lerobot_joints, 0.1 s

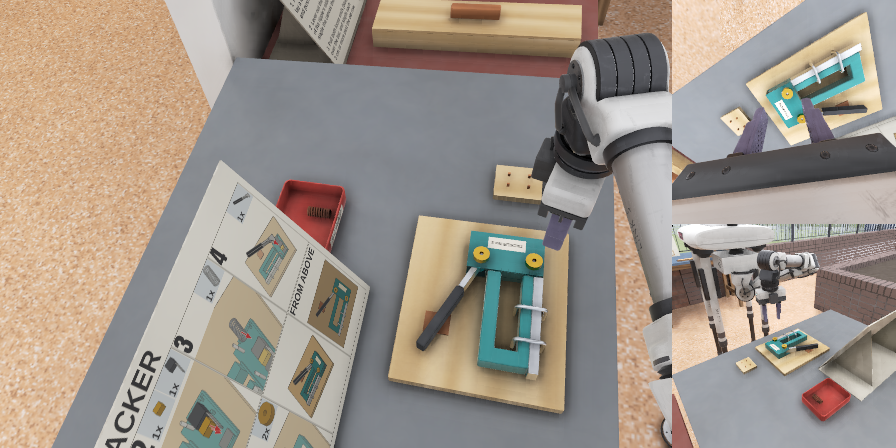R joints -63 108 63 124 60 100 123, 583 -25 153, 1 0 -100, 18 98 0, 45. Torso joints 534. Base. Camera 639 393 741, 28 -49 -83, -94 -33 -13
{"j1.pos": -63.4, "j2.pos": 108.2, "j3.pos": 63.1, "j4.pos": 123.7, "j5.pos": 60.1, "j6.pos": 100.3, "j7.pos": 122.7, "grip.pos": 41, "t1.pos": 534.3, "forward.pos": 0.0, "left.pos": 0.0, "turn_left.pos": 0.0}

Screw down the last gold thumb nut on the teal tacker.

{"done": true}
